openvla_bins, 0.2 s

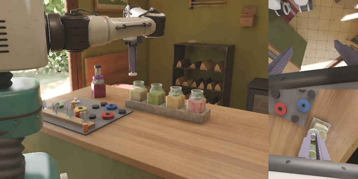R -7 -100 1255, -1 96 27, 32 -25 91, 15. L -668 -80 849, 0 96 27, -94 9 -33, 128. Base. Camera 439, 0 -96 -27

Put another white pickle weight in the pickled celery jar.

163 123 118 128 130 129 21 128 128 128 128 128 128 255 128 128 128
